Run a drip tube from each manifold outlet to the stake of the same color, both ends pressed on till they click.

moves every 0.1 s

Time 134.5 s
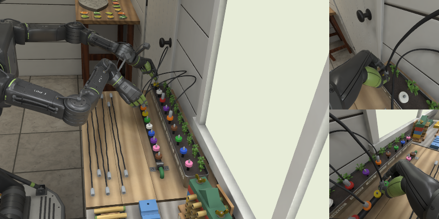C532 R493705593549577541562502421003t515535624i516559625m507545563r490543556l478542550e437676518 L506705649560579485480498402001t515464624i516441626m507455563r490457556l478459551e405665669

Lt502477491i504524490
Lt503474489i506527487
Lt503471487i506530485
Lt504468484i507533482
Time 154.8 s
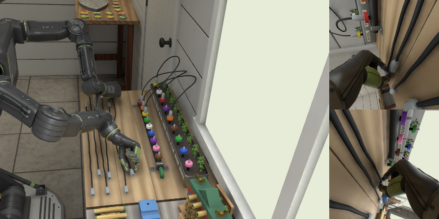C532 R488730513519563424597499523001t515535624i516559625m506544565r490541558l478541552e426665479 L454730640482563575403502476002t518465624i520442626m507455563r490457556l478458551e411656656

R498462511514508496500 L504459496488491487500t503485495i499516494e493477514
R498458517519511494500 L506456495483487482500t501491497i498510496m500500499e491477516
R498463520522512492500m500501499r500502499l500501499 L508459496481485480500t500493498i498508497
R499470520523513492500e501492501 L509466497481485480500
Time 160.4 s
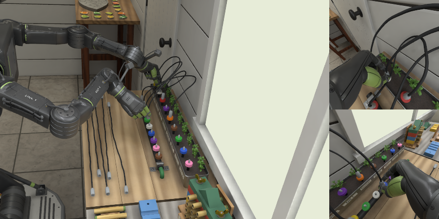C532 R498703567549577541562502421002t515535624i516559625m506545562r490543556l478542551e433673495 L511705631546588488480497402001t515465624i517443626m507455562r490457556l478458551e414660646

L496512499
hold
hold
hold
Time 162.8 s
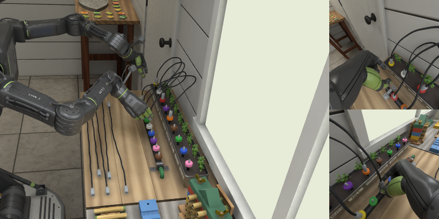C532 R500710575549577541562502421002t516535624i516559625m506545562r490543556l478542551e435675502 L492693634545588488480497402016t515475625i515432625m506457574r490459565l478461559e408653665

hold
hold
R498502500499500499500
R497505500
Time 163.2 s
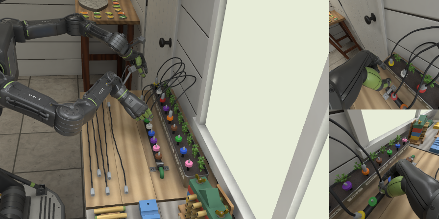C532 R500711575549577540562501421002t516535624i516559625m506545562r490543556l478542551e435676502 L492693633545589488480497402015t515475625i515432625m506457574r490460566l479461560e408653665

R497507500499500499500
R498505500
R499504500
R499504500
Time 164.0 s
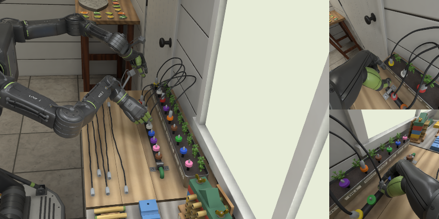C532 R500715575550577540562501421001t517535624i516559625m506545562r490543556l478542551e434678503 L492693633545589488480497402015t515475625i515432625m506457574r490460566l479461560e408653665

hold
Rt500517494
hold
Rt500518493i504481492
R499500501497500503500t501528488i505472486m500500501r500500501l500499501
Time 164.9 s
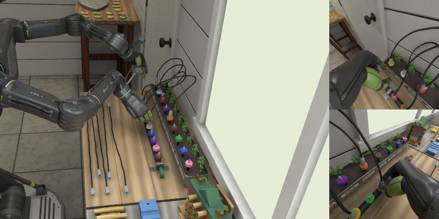C532 R500715575540586532562500421000t516536624i516558625m506545563r490543557l478541551e436674508 L492693633545589488480497402015t515475625i515432625m506457574r490460566l479461560e408653664

R498505500497500504500
R497508499
R496512499
R497512499 L499499500
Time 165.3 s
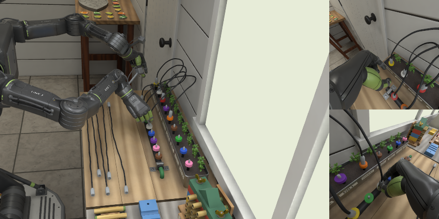C532 R500716575536589528562500421000t516536624i516558625m506545562r490543556l478542551e437674509 L492693633545588488480497402015t515475625i515432625m506457574r490460566l479461560e408653665

hold
R498510500
hold
hold
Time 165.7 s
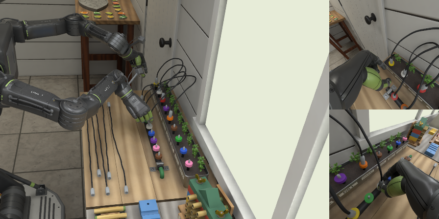C532 R500716575537588529562500421000t517536624i516558625m506545562r490543556l478542551e436675509 L492693633545588488480497402015t515475625i515432625m506457574r490460566l479461560e408653665

hold
R497513499
R496516499
R496517499t502533483
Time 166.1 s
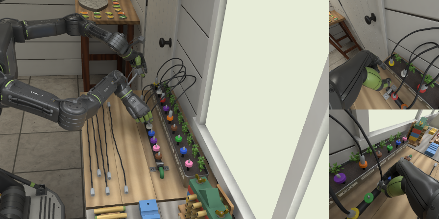C532 R499717575538588529562499421000t518536624i516558625m506545562r490543556l478542551e436675509 L492693633545588488480497402015t515475625i515432625m506457574r490460566l479461560e408653664

R497518500
R497517500
hold
hold
hold
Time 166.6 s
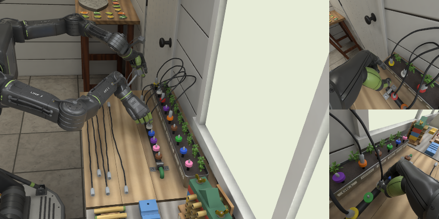C532 R499718575537588529562499421000t520537623i516558625m506545562r490543556l478542551e436676509 L492693633545589488480497402015t515474625i515432625m506457574r490460566l479461560e408653664

R498505500t500522491i504477490 L492500506503503503500t500499500i500499500
R498498501t500505498i501494498e502494503 L483500512507506507500t501490498i501508499m500500499r500500499l500500499
R498497501t500499500i499501500 L474500518510510511500t500497500i500503500m500499500r499500500
R497496500t500497500i499503500 L467500521513512513500t501489497i501510497m500500499r500500499e485488522
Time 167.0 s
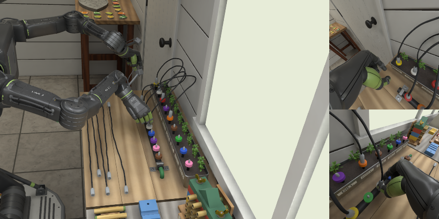C532 R499717575535589528562500421003t520535624i516561625m506545562r490543556l478542551e437674509 L484694640533594495469505405008t516469624i516436625m506456574r490460565l479461559e405652670

R489488494t499493500i499506500m500500501r500499501l500500501 L464500523514513514500t499502500i499498500m500500501r500500501
R481478487499499500500t497490500i499508500m500499505r500498504 L464500523514513515500t501491498i501508498m500500499r500500499l500500499
R476469481492495503500t497493500i500506500m500497506l501498505 L464501522513513515500t501485495i502515495m500500497r500500497l500500497
R475466478484490506500t497496500i500502500m500499507r500499507l500499503 L465502522513513515500t502481493i503519493l501500497
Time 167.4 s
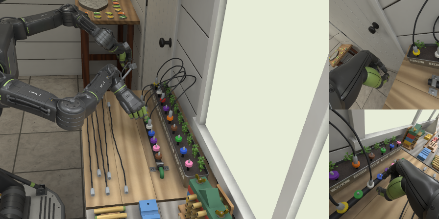C532 R491708568532592522566496425014t517526624i515568625m506543568r490541560l479540554e436670503 L468695651514598511449516416000t516458621i517447621m506456572r490460564l479461557e397647680

R479470482478485508500m500500504r500499505l501497504 L468504522514513515500t499511503i498491503m500500502r500500502l500500502
R483477487475483510500m500500503r500499504l501498503e502473500 L472506521514513515500i498488504m500500502r500500502l500500502e486491512
R485481490474483510500t499500501m500500502r500500502e503472505 L477508519514513515500m500500502r500500502
R486483490474482510500m500500502r500500502l500500502e502466505 L480510518514513514500m500500501r500500501l500500501e495496503
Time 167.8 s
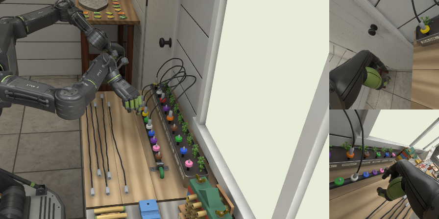C532 R483699562516598493584482448015t516525624i515568625m507543571r490540565l479538558e437659502 L457698661497595531429520432009t515471624i515436625m506456574r490460565l478461559e391644686

R487491491474482510500m500500502e500461507 L483512517513513514500e493500506
R488500491474483509500e499463510 L484513516513513514500
R488510492474483509500m500501502l500501501e500478513 L484514516514513514500
R489516494474483509500e501486516 L485513516514513514500
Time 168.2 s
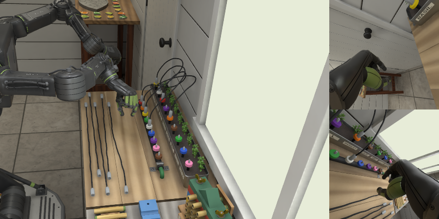C532 R478700557509590458596481481015t515526625i515568625m507543573r490540566l479539559e437645505 L450704669487584552414516452011t515472625i515436625m506456574r490460566l478461560e388644689

R490520493474483510500e501488518 L485513516514513515500
R490520493475483509500e501492516 L484513516513513515500
R489519494477484508500 L485513514512512513500
R490516494479486507500 L486511512511511511500
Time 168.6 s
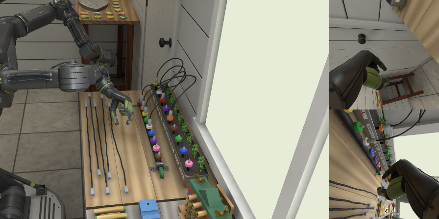C532 R474708553513571430599493510015t515526625i515568625m507543574r490540566l479539559e437642512 L444709677483569571404505471011t515472625i515436625m506456574r490460566l478461560e386644691

R492512494484489506500 L489508509509508509500
R495508496490493504500 L493505506506505506500
R497504498495496502500 L496502502503503503500
L498500500
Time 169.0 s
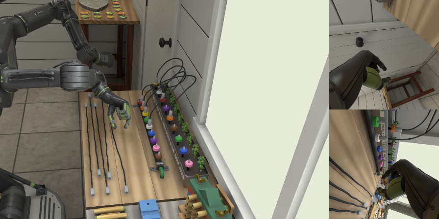C532 R472711552516561423598500520015t515526625i515568625m507543574r490540566l479539559e438643515 L441711680483561577402500478011t515472625i515436625m506456574r490460566l478461560e384644692

hold
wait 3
R500499498 L500499498
hold
hold
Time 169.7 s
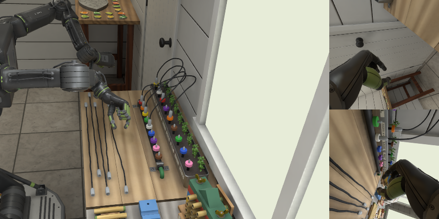C532 R472711551516561423598500521015t515526625i515568625m507543574r490540566l479539559e438643515 L442711680483562577402500478011t515472625i515436625m506456574r490460566l478461560e385644692

hold
B500497500
B500489500
R499500498 B500477501
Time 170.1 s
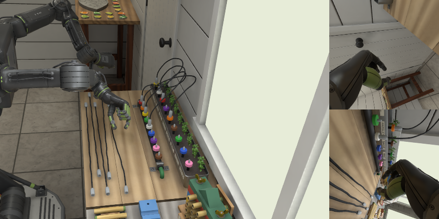C532 R473711550516561422598500521015t515526625i515568625m507543574r490540566l479539559e438643513 L442711679483562577402500478011t515472625i515436625m506456574r490460566l478461560e385644690

B500465501
B500454501
B499446501
B499441502
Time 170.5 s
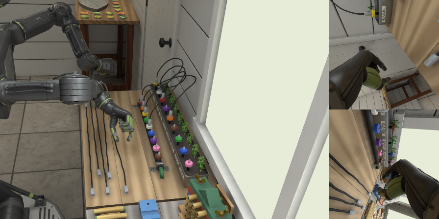C532 R478712528516561423598500521015t515526625i515568625m507543574r490540566l479539559e442643495 L446711657483561577402500478011t515472625i515436625m506456574r490460566l478461560e389644671

B500440502
B500440502
B499442502
B499447502
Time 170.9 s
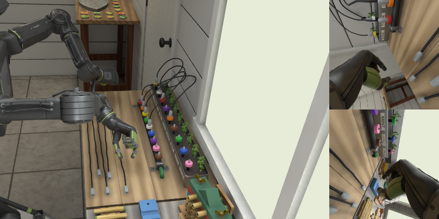C532 R483712507517561423598500521015t515526625i515568625m507543574r490540566l479539559e448643471 L451711635482561577403500477011t515472625i515436625m506456574r490460566l478461560e394644647

B500455501
B500464500
B500475500
B500488501
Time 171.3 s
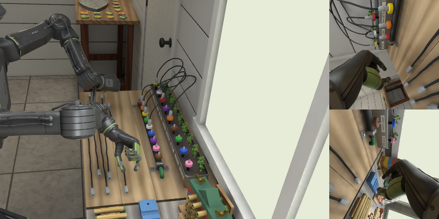C532 R487712490517562423598500522015t515526625i515568625m507543574r490540566l479539559e452643455 L454711618482561577403500477011t515472625i515436625m506456574r490460566l478461560e397644631

hold
hold
hold
hold
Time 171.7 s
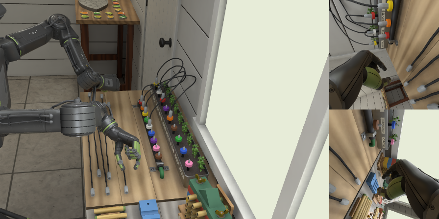C532 R486711492517561423598500522015t515526625i515568625m507543574r490540566l479539559e453643455 L454711620482562577403500477011t515472625i515436625m506456574r490460566l478461560e397644631

hold
hold
hold
hold
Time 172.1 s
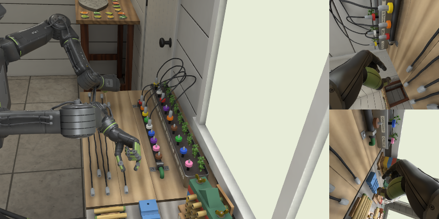C532 R487712491517561423598500522015t515526625i515568625m507543574r490540566l479539559e453643454 L454711619482561577403500477011t515472625i515436625m506456574r490460566l478461560e397644630

R499500500t500502500 L499501500
R498509498t500505499i500497500 L499509499
R497519496500501500500t501514496i502488497m500500498r500500498l500500498 L500518498
R496526496500502500500t500505499i500497499m499500500r499500500l501500500 L501525498
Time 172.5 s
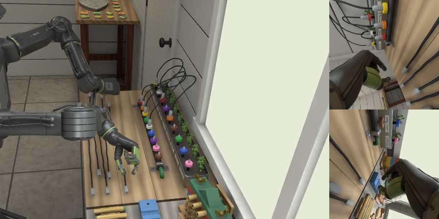C532 R486717490516561423598500521003t516534623i516561624m507544573r490540565l479539558e453646455 L454717619482562577403500477011t515472625i515436625m506456574r490460566l478461560e398647630

R496529496t501512497i501490497m500500498r500500498l500500499 L500529499
R497528497t499498501i499501501m500500501r500500501l500500501 L499528499e509515494
R498523498t500506498i501492498m500500498r500501498l500500499e501513508 L499523499500501500500
R499516498t499490502i499507502m500500502r500500502l500500501e501510506 L499516499
